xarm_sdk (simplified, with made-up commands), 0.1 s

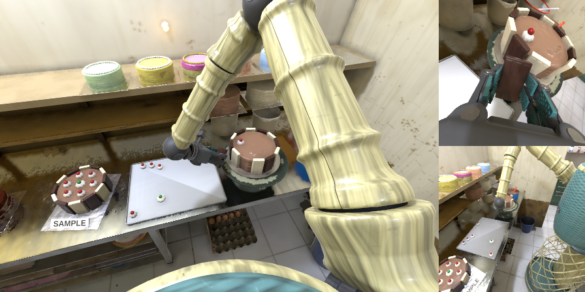R 674 -206 1036, 21 -73 -65, -91 -39 15, 46. Base. Camera 128 -27 1641, 69 -24 -69, -32 -95 0
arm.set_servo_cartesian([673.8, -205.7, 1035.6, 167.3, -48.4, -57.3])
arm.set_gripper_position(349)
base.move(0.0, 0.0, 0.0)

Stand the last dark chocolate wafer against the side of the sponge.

arm.set_servo_cartesian([650.5, -215.9, 1041.4, 166.3, -56.2, -51.0])
arm.set_gripper_position(306)
